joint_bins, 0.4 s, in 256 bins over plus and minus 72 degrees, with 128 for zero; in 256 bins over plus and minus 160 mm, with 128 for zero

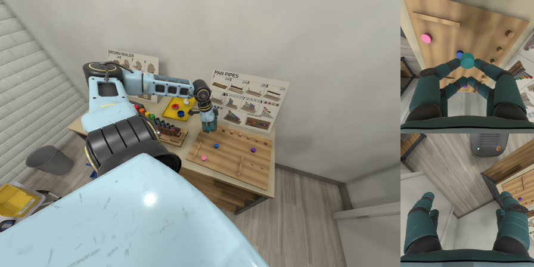R joints -12 123 35 119 128 -90 -47, 364 -261 407, 0 0 -100, 0 100 0, 112, tips 19 -66 131, 19 66 131, -19 66 131, -19 -66 131. L joints -5 88 -13 114 -92 60 63, 408 367 134, 17 -20 -96, 76 65 0, 20, tips 18 18 131, 19 -18 131, -19 -7 127, -19 7 127. Torso joints 726. Base. Head 52 53. Camera 97 61 658, 37 48 -80, 79 -61 0

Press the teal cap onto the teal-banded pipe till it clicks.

128 128 128 129 128 128 128 255 128 128 128 128 128 128 128 128 128 128 128 128 156 162 76 129 172 104 79 11 128 128 128 128 128 128 128 128 128 128 128 128 128 128 128 128 128 128
